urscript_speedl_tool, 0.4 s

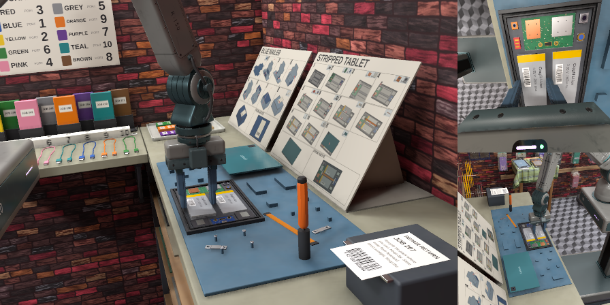R -86 333 836, -3 100 -1, 97 3 25, 47. Base. Camera 359, -2 28 96, 100 8 0

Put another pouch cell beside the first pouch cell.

speedl(in_tool([0.000, -0.002, 0.001, 0.00, 0.00, 0.00]), a=5)
rq_move(110)
set_base([0.000, 0.000, 0.000])
